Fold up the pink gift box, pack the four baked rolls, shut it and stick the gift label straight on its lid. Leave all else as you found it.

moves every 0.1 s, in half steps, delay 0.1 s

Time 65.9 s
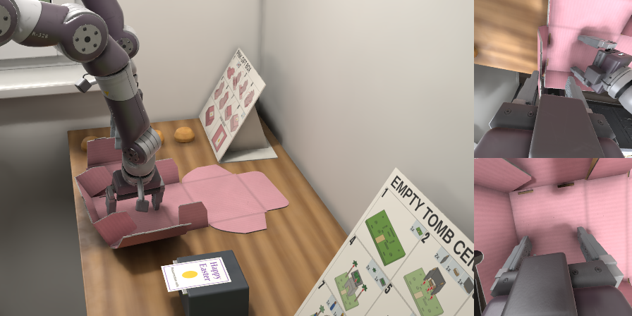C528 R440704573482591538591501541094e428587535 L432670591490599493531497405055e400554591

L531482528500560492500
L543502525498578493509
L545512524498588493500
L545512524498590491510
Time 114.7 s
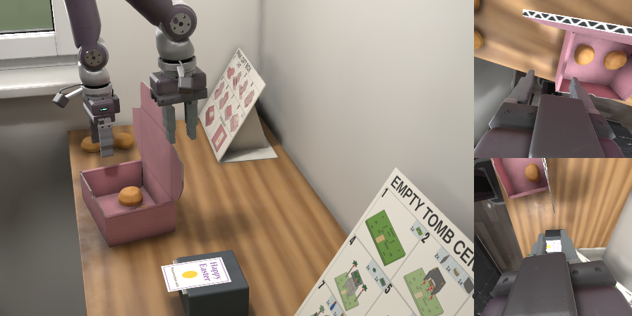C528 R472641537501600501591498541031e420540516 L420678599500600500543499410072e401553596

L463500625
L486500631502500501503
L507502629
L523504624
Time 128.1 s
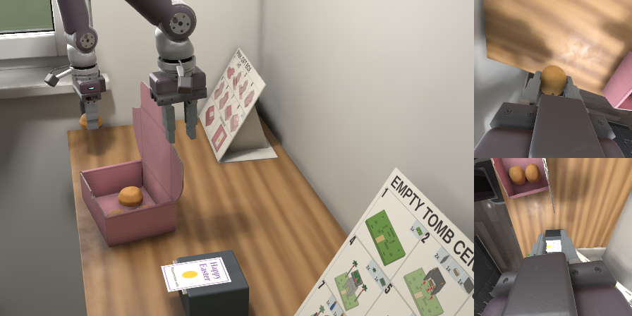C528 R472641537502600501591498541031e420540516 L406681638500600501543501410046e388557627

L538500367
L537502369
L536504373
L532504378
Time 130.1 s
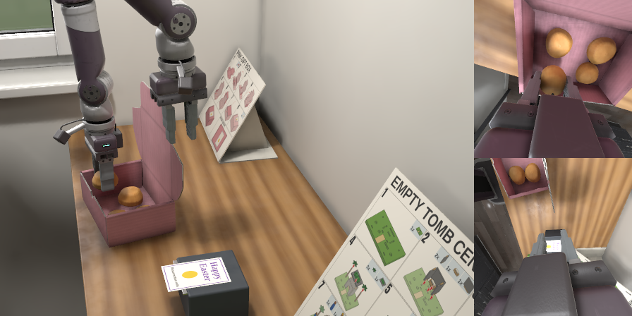C528 R472641536502600501591498541031e420540516 L424691578500600500543500410046e407564580

L498560499
L498540499
L498524499501500498503
hold
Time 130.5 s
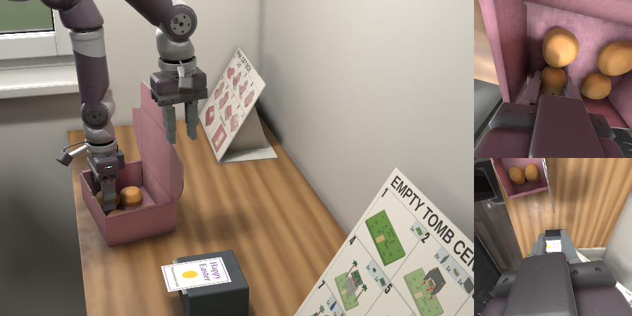C528 R472641536502600501591498541031e419540516 L424702578499600500543500410046e411576579

L498502499500500500514
hold
L498496501
L498486501
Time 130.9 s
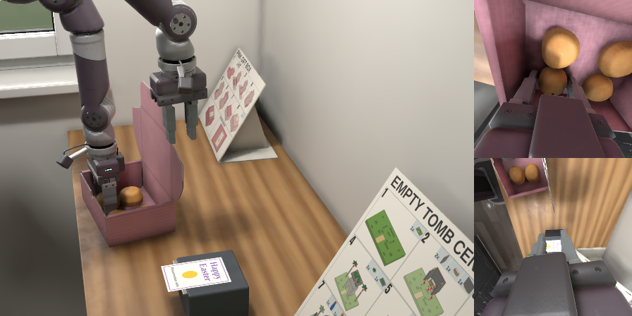C528 R472641536502600501591498541031e420540516 L424704578499600500543500410062e412577579

L498470499
L498446499
L498422499
L498408501
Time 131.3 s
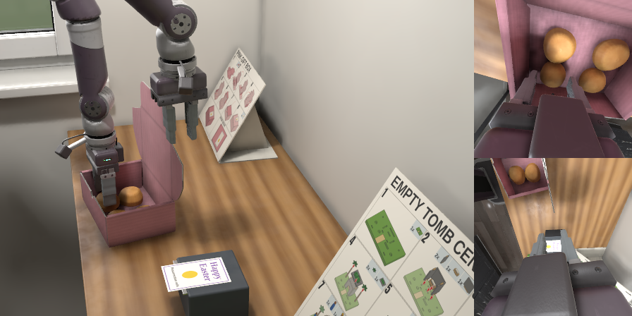C528 R472641536501600501591498541031e420540516 L424696578500600500543500410062e410572579

L496408505500500500489
L485426529
L473448555500500500489
L466460571
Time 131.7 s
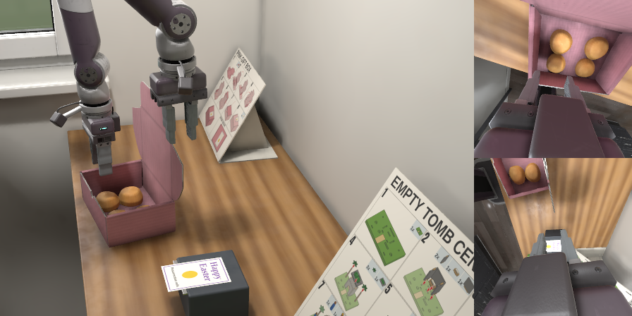C528 R472641536501600501591498541031e420540516 L422679582501600500543500410040e403556582

L465458575501506502496
L470446581501536502500
L474434588502572501496
L479426592502594501500
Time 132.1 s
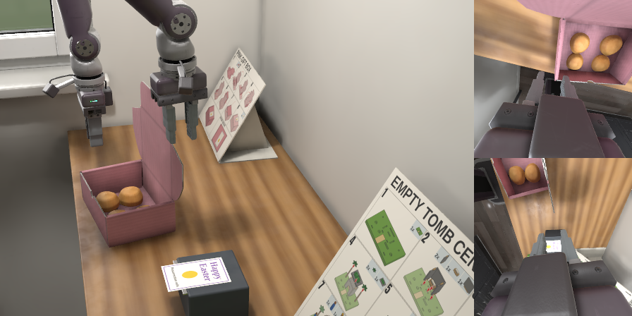C528 R472641537501600501591498541031e420540516 L417669597501600499527499404032e396547593

L490422591504600501500
L516422578504606501500
L544422563503608503500
L568426543503604503500
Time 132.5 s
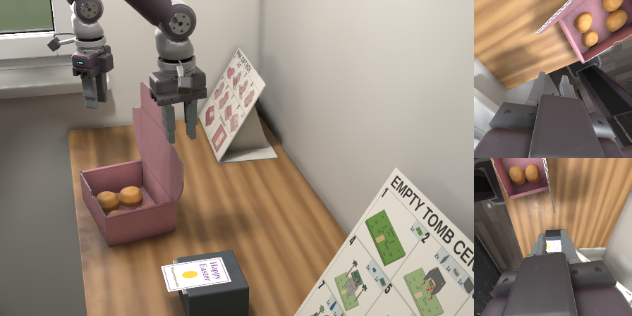C528 R472641537502600501591498541031e420540516 L416655613501600499465500406032e384537602

L579434530502594501500
L566450518502572501500
L545464511502550501500
L521480506500526500500
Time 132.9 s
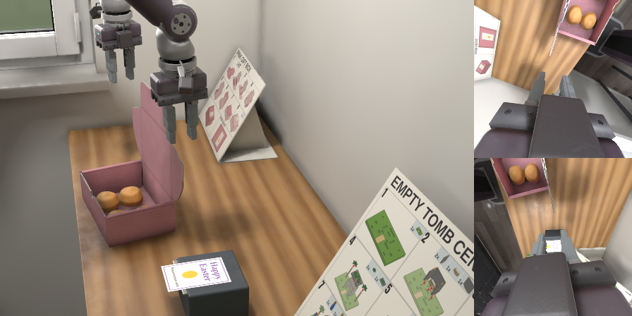C528 R472641537502600501591498541031e420540516 L431642620500600500415500447032e384536603

hold
L498498499501500498500
hold
hold
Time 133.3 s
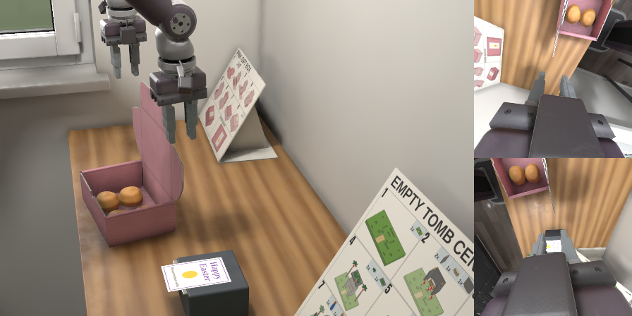C528 R472641537502600501591498541031e419540516 L434640620500600500410500457032e385536603

R497510510499500502500 L505512491
R494526521499498502500 L510528482
R489548536499496502500 L517550470
R487566544 L522566463
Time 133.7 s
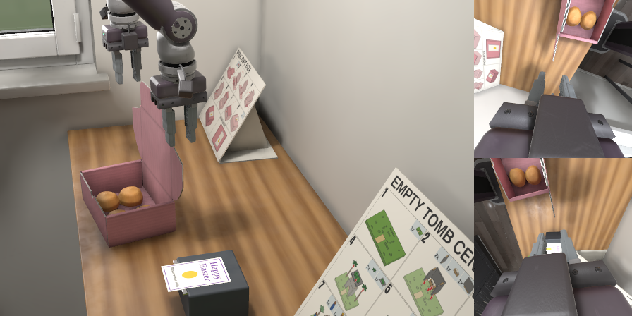C528 R471644539500600500591500542031e421542517 L435644618500600500410500457032e387538602

R489574536500498500500 L516574469
R491572522 L508572479
R493556510 L502554488
R495536503502500501478 L500532494501500498477
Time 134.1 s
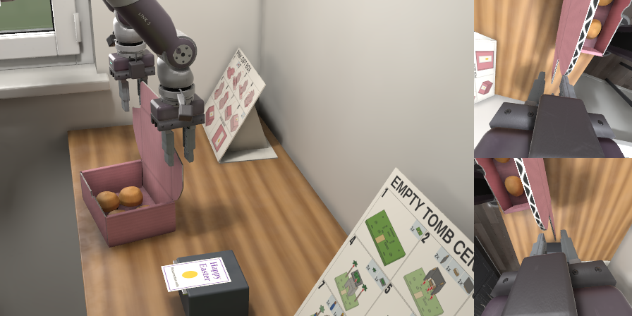C528 R469659546500600500590501543031e425550524 L439659613499600500410499457032e395546601

L497514497
R498504499
hold
R498498499501500498492 L500498500500500500492
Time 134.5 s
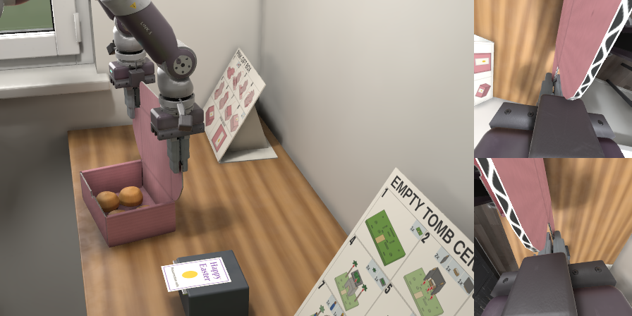C528 R469663546499600500590501543008e427553525 L438662612500600500410500457007e398549601

hold
R498498499498502499500 L498500499500498500500
R494498498498512499500 L495500496500488500500
R489498497500524500500 L490500493500476500500
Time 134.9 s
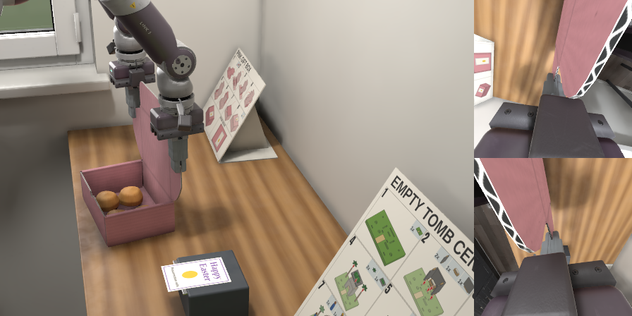C528 R469663546499600500591501541002e427553525 L438662612500600500410500456002e398549601

R481500494500544500500 L484500489500456500500
R474498496500560500500 L480500484500438500500
R467498498500578500500 L478500477498422499500
R461498503500592500500 L478500468498410499500
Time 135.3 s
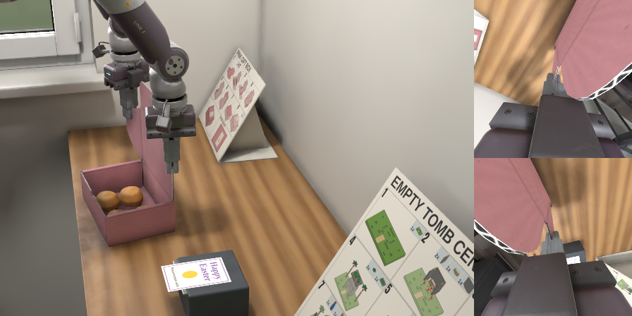C528 R465663545500600500600500508002e426552524 L435662610500600500431500428002e396548600

R460498509499600502500 L482500461498400499500
R459500517499604502500 L487500459498394499500
R462500522499606502500 L494500457498394501500
R467498528501604504500 L501500456498396499500
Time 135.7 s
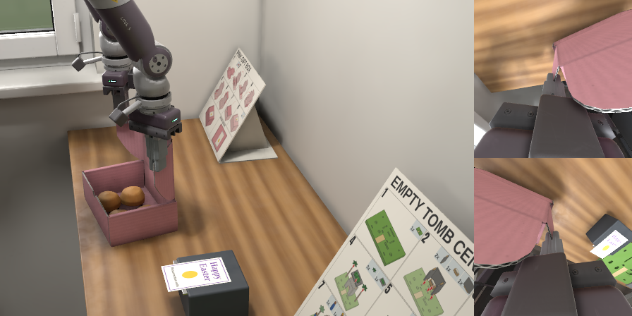C528 R458663548501600500580499440002e422549526 L432662602500600501496501400002e395546596

R474498530501598502500 L507500462498402499500
R481498528501590502500 L512500468498410499500
R489498524501570502500 L511500476498430499500
R493498515501550502522 L507500485498450499522
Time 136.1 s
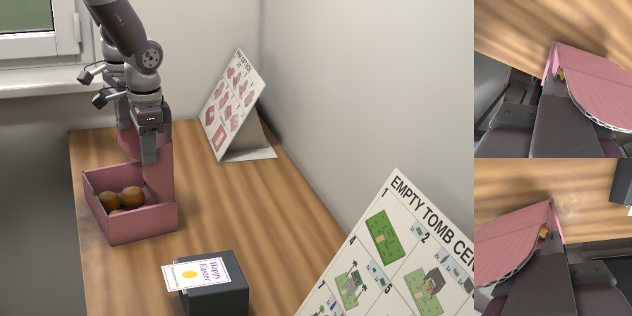C528 R453663554500600500526499403002e419549530 L435662595499600501558501419002e396546591

R496498507501528502500 L502500494498472499500
hold
hold
R499496498500496500500 L498496499501504498500
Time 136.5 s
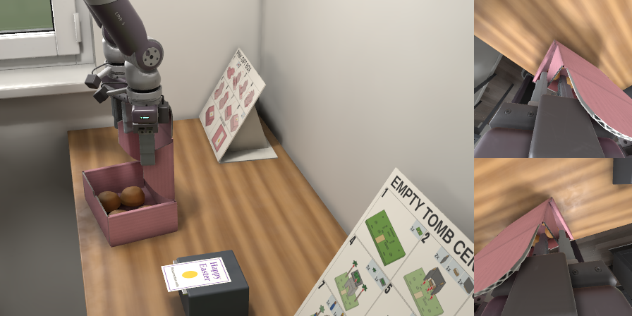C528 R453663556499600500509500400024e419549531 L435662594499600500571500430024e397547590

R498478491500482500500 L493478504501518498500
R499458483501464498506 L484458510500536500506
R496434472501442498500 L475434515500558500500
R491428466502438501500 L473420521500566500478
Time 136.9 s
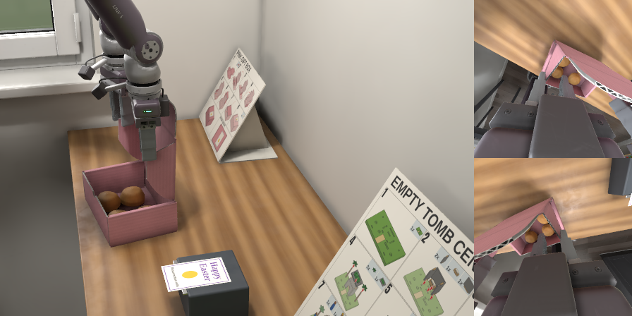C528 R453659554500600500522500402030e417546529 L434658595500600500562500421030e394543591

R475456465507488504500 L481420542
R459496469512550510500 L499430565501504502475
R450520472514588517500 L535446571501488502500
R447526476515600521497 L563464561499488502500
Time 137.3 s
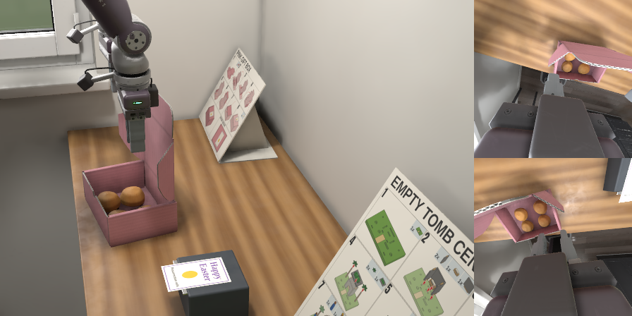C528 R447651547497600507521507403030e412539521 L432641605500600500539500408000e384535594

R443538481513602525500 L580482532500494500500
R443552489513600527500 L583490502502498499500
R447570503508594528500 L569494458503500497500
R454584515506586529500 L552498424504500495500
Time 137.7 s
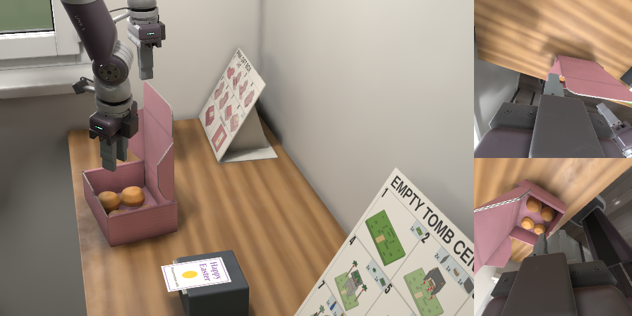C528 R436660544490597521449513415027e413540518 L449638610500600500543500410000e391540597

R458594523507578527500 L543498406502500492500
R463596525505568525500 L538500407502500494500
R476592516504544516500 L532498422502500494500
R489584507502520507500 L524500442
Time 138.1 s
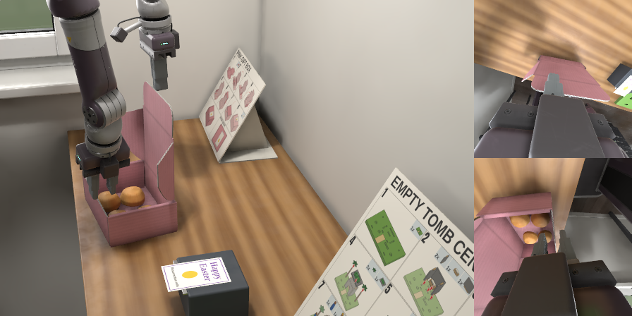C528 R428680548485594530412500453027e420556522 L457638591503600502543501410000e396543589

R497562503 L511498470
R497540503501500498482 L499498489
R497518503 L483498493498500501500
R498504501501498498484 L469500486497500503500
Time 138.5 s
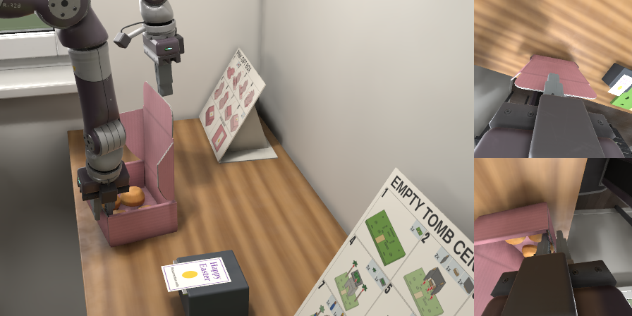C528 R427692549485594531409499458008e423569524 L460638586504600503543500410000e397545585

L452498477496500507500
L442498472495500511500
L436496470493500515500
L436498470491500516500
